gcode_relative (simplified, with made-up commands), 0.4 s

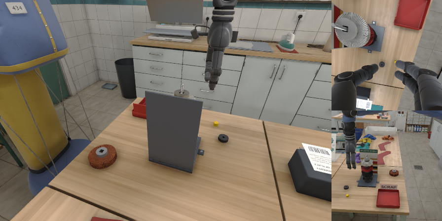R 988 -160 236, 1 -1 -100, -3 100 -1, 43, tips 0 -33 176, 15 32 178, -15 32 178. Camera 951 -726 460, -18 82 -54, 98 22 1

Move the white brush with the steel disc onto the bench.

G91 G1 X-41.4 Y-11.2 Z58.9 A-0.4 B-0.3 C-35.2 S42.7
